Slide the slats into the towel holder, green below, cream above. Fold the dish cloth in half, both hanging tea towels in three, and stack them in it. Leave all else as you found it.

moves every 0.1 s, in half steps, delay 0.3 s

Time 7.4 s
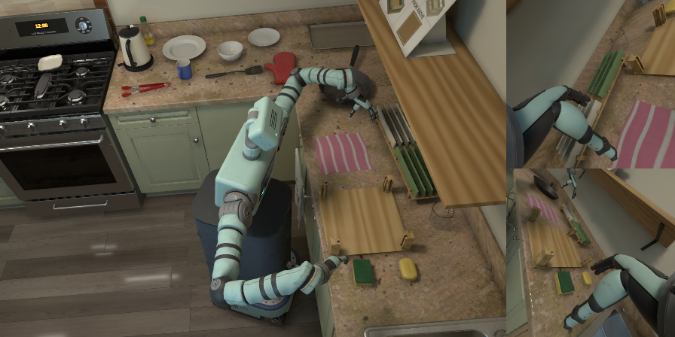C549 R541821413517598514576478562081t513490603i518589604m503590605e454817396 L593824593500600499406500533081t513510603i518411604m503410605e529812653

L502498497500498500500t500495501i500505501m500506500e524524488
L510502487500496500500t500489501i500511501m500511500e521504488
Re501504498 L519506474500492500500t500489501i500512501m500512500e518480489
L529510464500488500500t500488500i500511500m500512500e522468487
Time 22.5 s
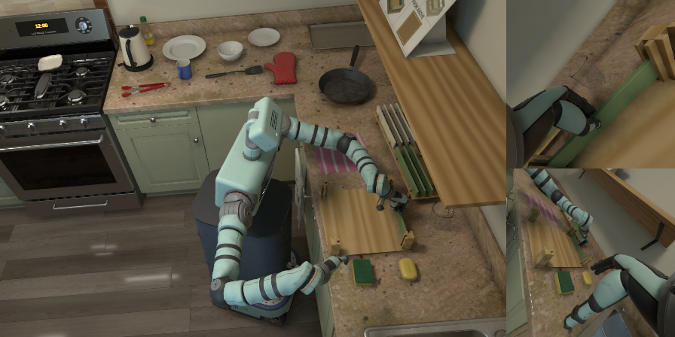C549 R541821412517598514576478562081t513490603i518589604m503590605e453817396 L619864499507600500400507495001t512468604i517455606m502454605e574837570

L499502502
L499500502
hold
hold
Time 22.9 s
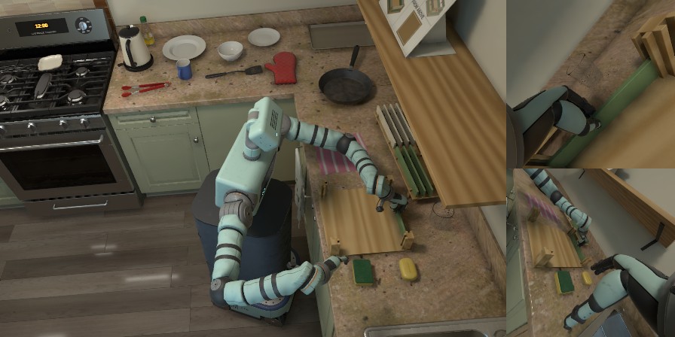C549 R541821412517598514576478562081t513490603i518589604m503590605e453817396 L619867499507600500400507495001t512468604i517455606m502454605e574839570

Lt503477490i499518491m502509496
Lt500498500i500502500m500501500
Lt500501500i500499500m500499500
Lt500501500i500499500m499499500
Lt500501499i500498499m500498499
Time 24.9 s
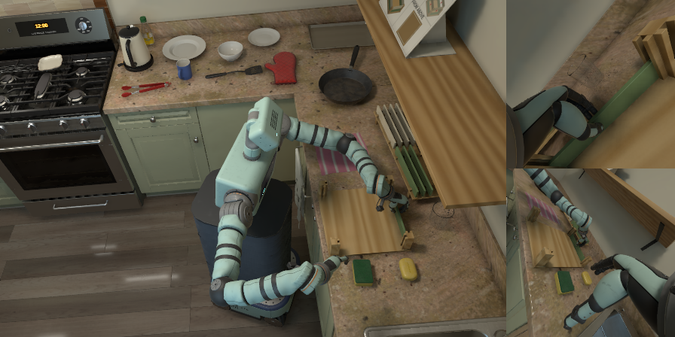C549 R541821412517598514576478562081t513490603i518589604m503590605e453817396 L619865499507600500400507495016t513475604i517447605m503447605e574838570

L507430518
L518432533500498500500
L532456554500498503500
L543482570500498503500
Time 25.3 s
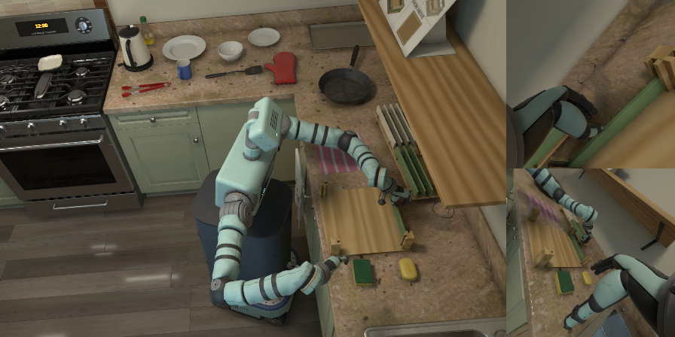C549 R541821412517598514576478562081t513490603i518589604m503590605e453817396 L619853499507600500400507495016t513475604i517447605m503447605e575832569

L546496575500496503500
L545498576500496503500
L545498576500498503500
L546496575500498503500
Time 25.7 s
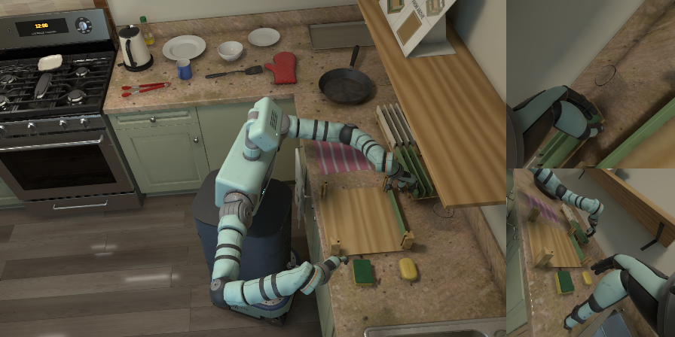C549 R541821412517598514575478562081t513490603i518589604m503590605e453817396 L626844510506600500400506494016t513475604i517447605m503447605e577827575

L546496575500496503500
L545498576498496503500
L545498576
L546498575500498503500
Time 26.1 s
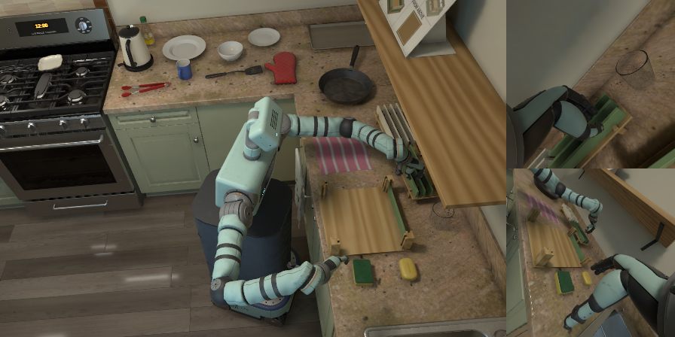C549 R541821412517598514576478562081t513490603i518589604m503590605e453817396 L637844526503600501400503491016t513475604i517447605m503447605e577827585

L539506567500496503500
L530514553
L518524533
L506532515
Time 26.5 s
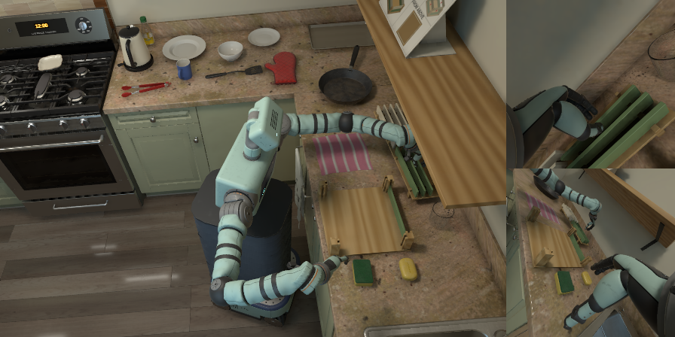C549 R541821413517598514576478562081t513490603i518589604m503590605e453817396 L648844543500600500401500489016t513475604i517447605m503447605e577826592

L501530506
L497522500500500500500
L497510500
hold
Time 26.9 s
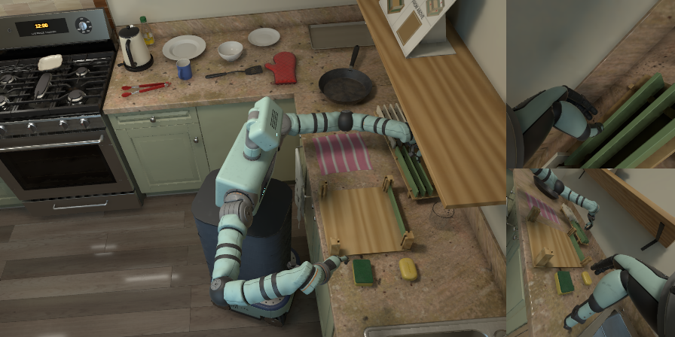C549 R541821413517598514576478562081t513490603i518589604m503590605e453817396 L653850550500600500401500488016t513475604i517447605m503447605e576829595

hold
L496498502
L496502502t500497500i500502500m501501500
L498506503t500500501i500501500m501500500
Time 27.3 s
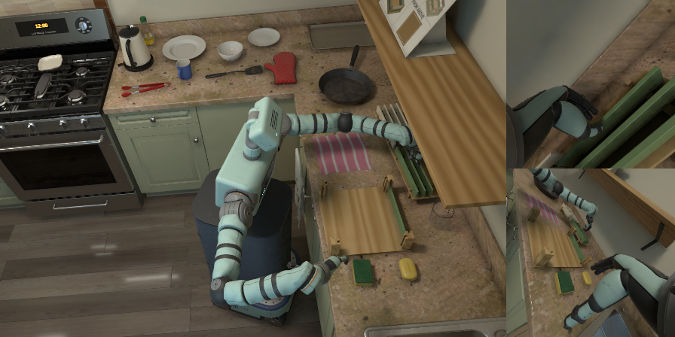C549 R541821413517598514576478562081t513490603i518589604m503590605e453817396 L653853550500600500401500488016t513475604i517447605m503447605e576830596

L499508502t500496499i500503499m500501500
L499508502t500501500i500499500m500500501
L498508503
L498508503
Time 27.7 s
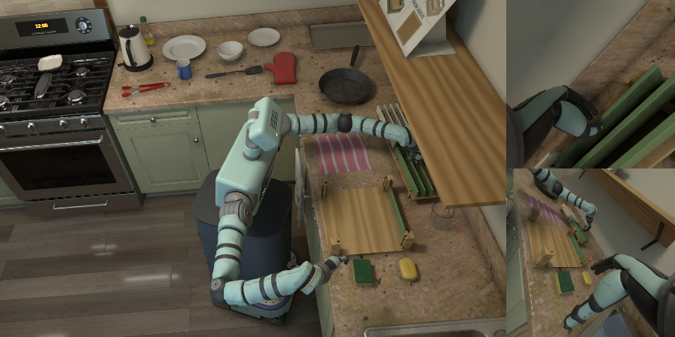C549 R541821413517598514576478562081t513490603i518589604m503590605e453817396 L653854550500600500401500488014t513474604i517448605m504447605e575831596

L498508503e500498500
L496510502
L496508502
L499504502
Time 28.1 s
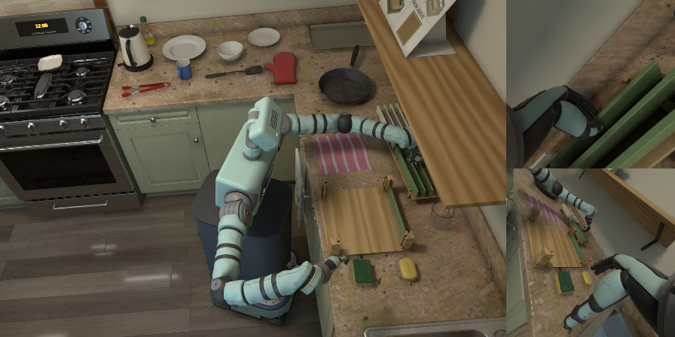C549 R541821413517598514576478562081t513490603i518589604m503590605e453817396 L653857550500600500401500488014t513474604i517447605m504447606e575832596

L499500502
hold
hold
Lm500502499
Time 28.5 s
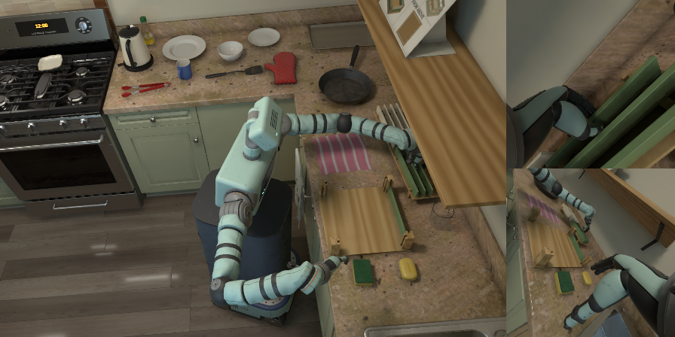C549 R541821413517598514576478562081t513490603i518589604m503590605e453817396 L653859550500600500401500488015t513474604i517447605m504447606e575832597

Lt500497500i500504500m500506499
hold
Lt500497500i500505500m500505500
Lt500497500i500505500m500504500
Lt500499500i500505500m500499500
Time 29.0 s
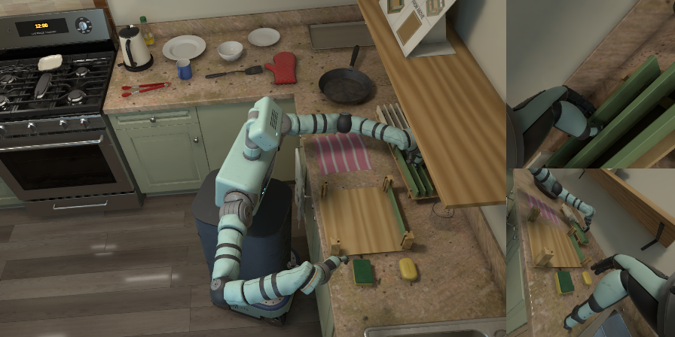C549 R541821413517598514576478562081t513490603i518589604m503590605e453817396 L653859550500600500401500488011t513473604i517449605m504451605e575832597

Lt500502500i500505500m500499500
Lt500497499i500502499m500502499
Lt502480493i499512495m500508497
Lt504466482i499520488m501513494
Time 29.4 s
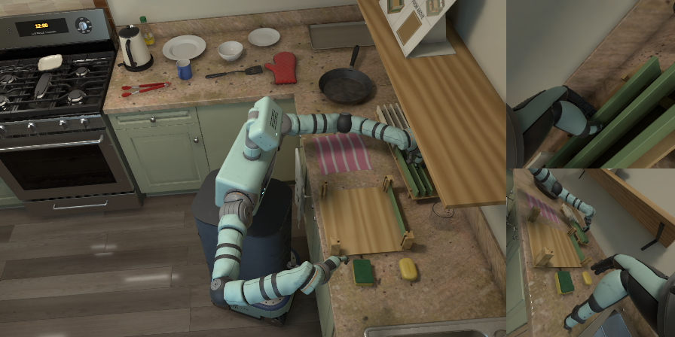C549 R541821413517598514576478562081t513490603i518589604m503590605e453817396 L653859550500600500401500488006t513472604i517454606m504453605e575832597

Lt506461476i498525484m501514492
Li499525484
Lm499515492
hold
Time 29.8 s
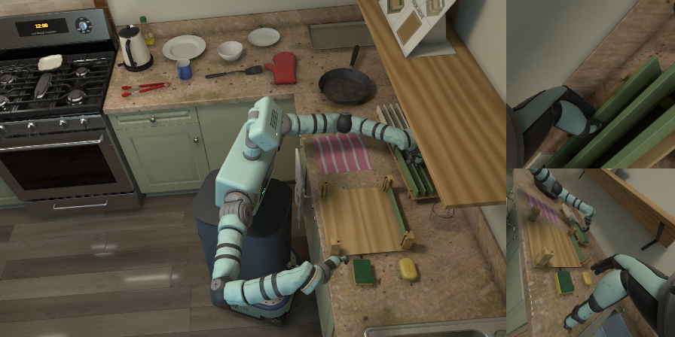C549 R541821413517598514576478562081t513490603i518589604m503590605e453817396 L653859550500600500401500488002t513469604i517455605m506455605e575832597

hold
L498488503
L498478503
L497468500
L497460500
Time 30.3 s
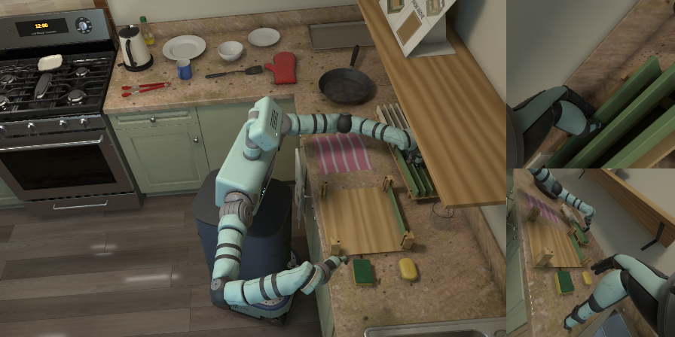C549 R541821413517598514576478562081t513490603i518589604m503590605e453816396 L653859550500600500401500488002t513469604i517455605m503455605e575832597

L494450501
L490444500
L483438492500504500500
L473438482500510500500
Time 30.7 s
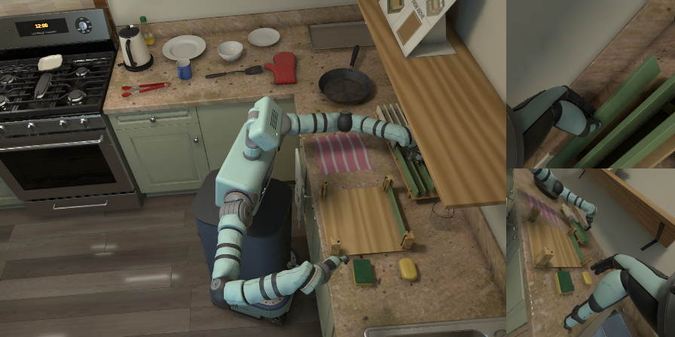C549 R541821413517598514576478562081t513490603i518589604m503590605e453816396 L653853550500600500401500488001t513469604i517455605m503455605e576830596

L464458465500520500500
L459482452500526500500
L459492449500528500500
L457496448500530500500
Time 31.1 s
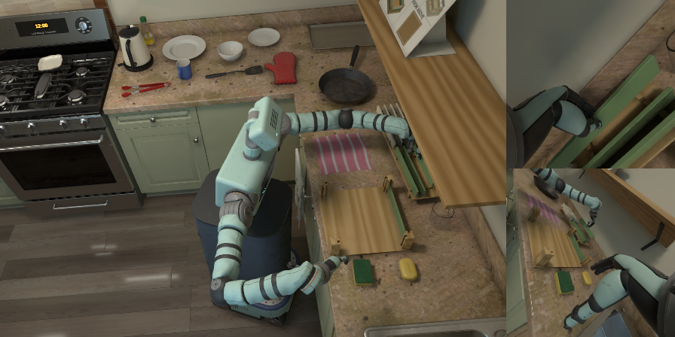C549 R541821413517598514576478562081t513490603i518589604m503590605e453816396 L650842549500600500400500490001t513469604i517455605m503455605e576824595

L457498448498530499500
L457498448498530499500
L457498448498530499500
L458496446500530500500
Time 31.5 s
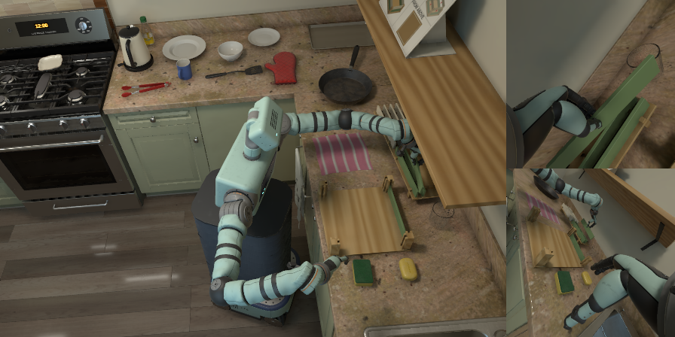C549 R541821412517598514576478562081t513490603i518589604m503590605e453817396 L642838538501600500401501510001t513469604i517455605m503455605e576825594

L458496446500530500500
L459496449498530499500
L459498449497530500500
L459498449497528500500
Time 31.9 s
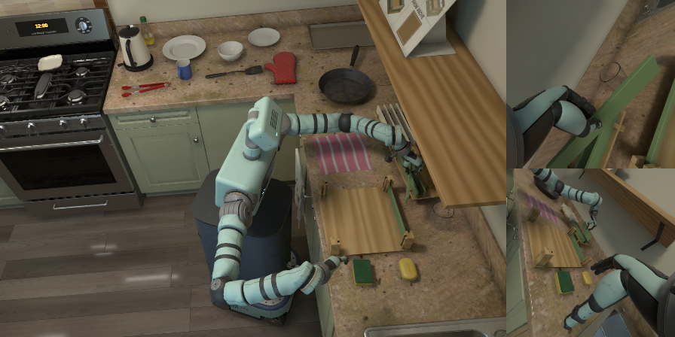C549 R541821413517598514576478562081t513490603i518589604m503590605e453817396 L631839524502600500407502536001t513469604i517455605m503455605e576827591

L457496448498530499500
L459496449498530499500t505464477m501515491
L459498449498530499500
L459498449500530500500
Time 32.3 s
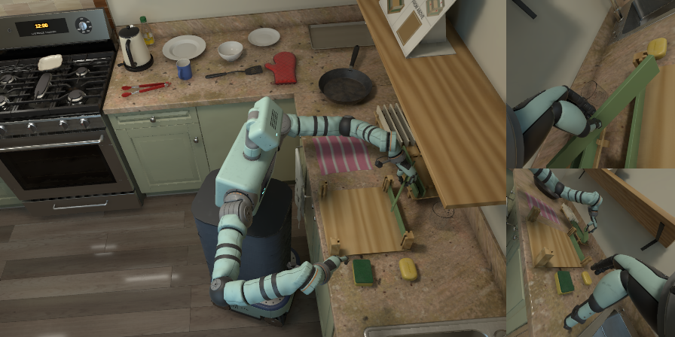C549 R541821412517598514576478562081t513490603i518589604m503590605e453817396 L622839511502600498417503556001t513469604i517455605m503455605e577829587

L459496449499528502500
L459496449497528500500
L457496448498530499500
L457496448498530499500
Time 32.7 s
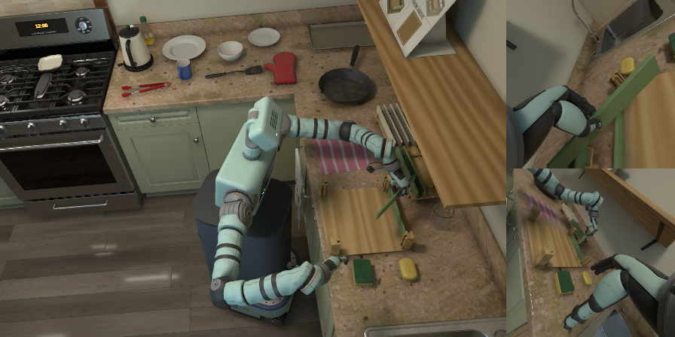C549 R541821412517598514576478562081t513490603i518589604m503590605e453816396 L613839499503600498432503573001t513469604i517455605m504455605e577830580

L459498449498530499500
L459498449497530500500
L459496449497528500500
L459496449498528499500
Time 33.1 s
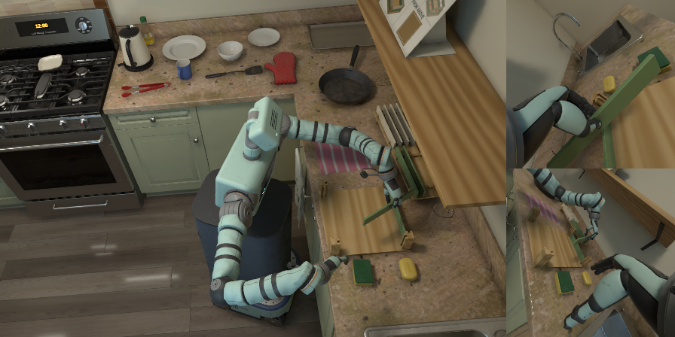C549 R541821412517598514576478562081t513490603i518589604m503590605e453816396 L604839486503600497450504587001t513469604i517455605m504455605e576830572

L459496449498530499500
L459498452497530500500
L462500454497526500500
L469504462497522500500i498525485m500516490
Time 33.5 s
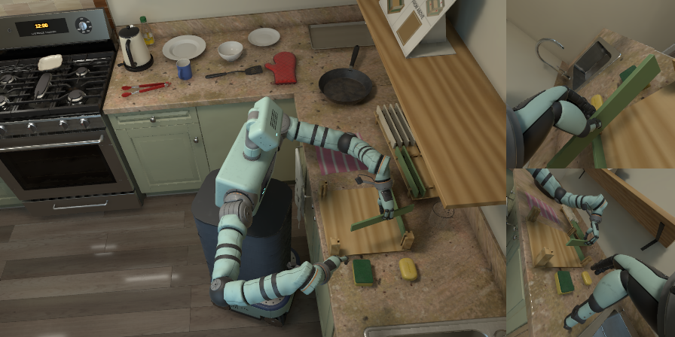C549 R541821412517598514576478562081t513490603i518589604m503590605e453816396 L595839474502600495471505596001t513469604i517455605m504455605e574830562

L480516477498514499500
L489526492498506499500
L494526501
L498516503
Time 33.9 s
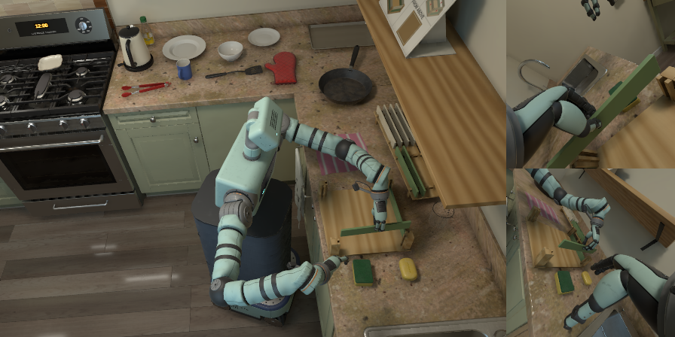C549 R541821412517598514576478562081t513490603i518589604m503590605e453816396 L587840463500600494491506599001t513469604i517455605m504455605e571830553

L499508502
hold
L498496503
hold
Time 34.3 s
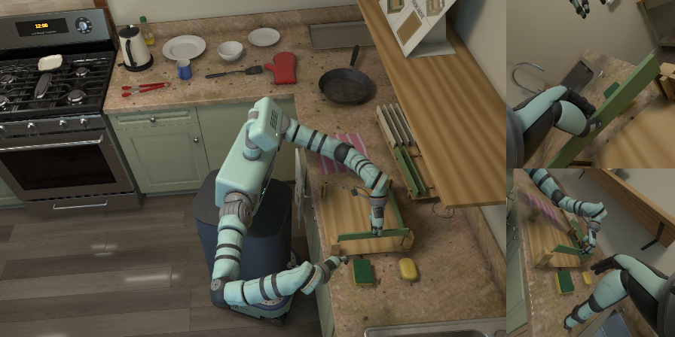C549 R541821413517598514576478562081t513490603i518589604m503590605e453816396 L586845462501600493494507600001t513469604i518455605m504455605e570833552

hold
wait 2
L500498503503502500500
L502500501504504498500
L500500500504502498500
